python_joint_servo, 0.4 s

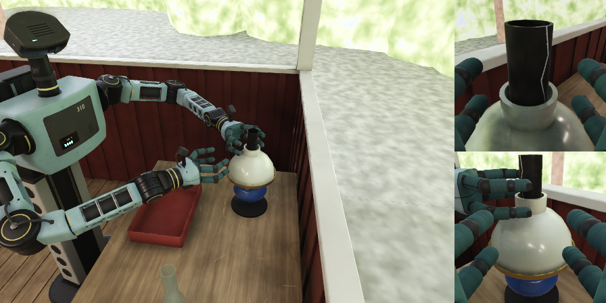R joints 61 32 -65 91 -81 9 -123, 621 50 1073, 54 84 0, 84 -54 0, 60, tips 19 -38 131, 19 38 131, -19 38 131, -19 -38 131. L joints 66 55 -70 92 -105 0 -88, 686 167 1083, 82 -57 0, -57 -82 0, 78, tips 19 47 131, 19 -47 131, -19 -47 131, -19 47 131. Torso joints 666. Base. Camera 930 -636 1600, -31 78 -55, 93 37 0
right.servo_j([1.065, 0.555, -1.142, 1.586, -1.417, 0.162, -2.147])
right.gripper.move(0.060)
right.move_thumb(0.019, -0.038, 0.131)
right.move_index(0.019, 0.038, 0.131)
right.move_middle(-0.019, 0.038, 0.131)
right.move_ring(-0.019, -0.038, 0.131)
left.servo_j([1.154, 0.961, -1.228, 1.614, -1.836, 0.005, -1.542])
left.gripper.move(0.078)
left.move_thumb(0.019, 0.047, 0.131)
left.move_index(0.019, -0.047, 0.131)
left.move_middle(-0.019, -0.047, 0.131)
left.move_ring(-0.019, 0.047, 0.131)
torso.move(0.666)
base.move(0.000, 0.000, 0.000)

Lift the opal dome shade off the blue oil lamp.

right.servo_j([1.063, 0.555, -1.140, 1.586, -1.415, 0.163, -2.150])
left.servo_j([1.179, 0.940, -1.254, 1.584, -1.833, -0.001, -1.540])
